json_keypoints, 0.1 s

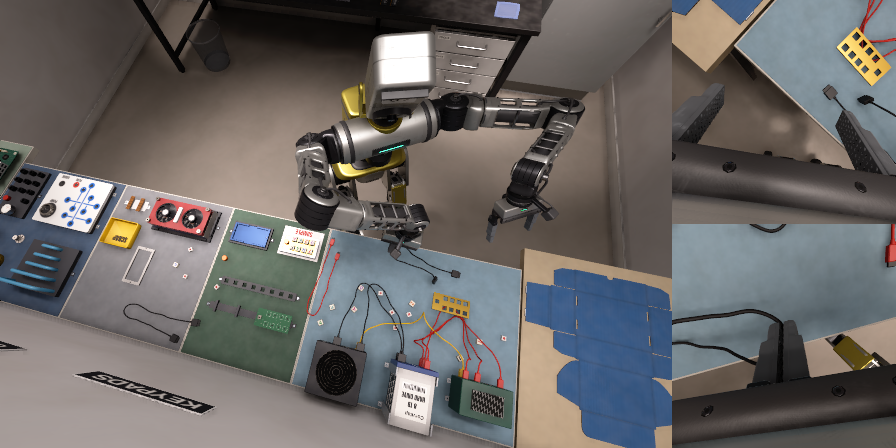R 361 -65 957, 8 -22 -97, -53 -84 14, 2. L 438 250 1065, 44 -1 -90, 0 -100 1, 109. Base. Camera 579 -273 1935, -34 6 -94, 29 96 -5
{"right": {"points": [351.1, -38.8, 1073.5, 367.2, -55.9, 955.2, 355.4, -74.5, 958.4]}, "left": {"points": [385.0, 251.0, 1172.1, 438.2, 185.7, 1065.0, 438.6, 314.9, 1064.3]}, "base": [0.0, 0.0, 0.000]}

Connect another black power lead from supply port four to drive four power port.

{"right": {"points": [330.4, -60.8, 1044.0, 349.7, -73.9, 925.9, 339.8, -91.2, 927.9]}, "left": {"points": [384.8, 251.0, 1172.1, 438.1, 185.7, 1065.0, 438.4, 314.9, 1064.4]}}
